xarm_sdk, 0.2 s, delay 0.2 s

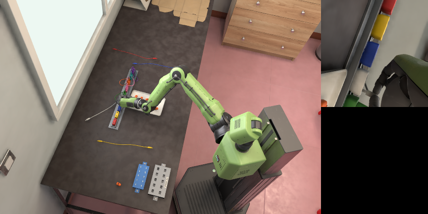R 523 -593 60, 16 -93 -33, 99 17 -2, 0, tips 19 39 106, 19 56 108, 6 45 63, -10 43 55. Base. Camera 674 492 1669, -19 -50 -84, -97 24 7
arm.set_servo_cartesian([523.2, -593.2, 60.1, -177.3, 71.0, 102.3])
arm.set_gripper_position(0)
arm.move_thumb(18.7, 38.7, 106.3)
arm.move_index(19.3, 56.2, 108.3)
arm.move_middle(6.0, 44.9, 62.7)
arm.move_ring(-9.9, 43.0, 55.5)
base.move(0.0, 0.0, 0.0)

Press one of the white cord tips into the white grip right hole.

arm.set_servo_cartesian([522.6, -592.0, 56.6, -177.6, 71.0, 102.2])
arm.set_gripper_position(4)
arm.move_thumb(20.6, 52.3, 98.3)
arm.move_index(21.1, 43.2, 100.8)
arm.move_middle(6.0, 44.6, 62.8)
arm.move_ring(-9.9, 42.9, 55.7)
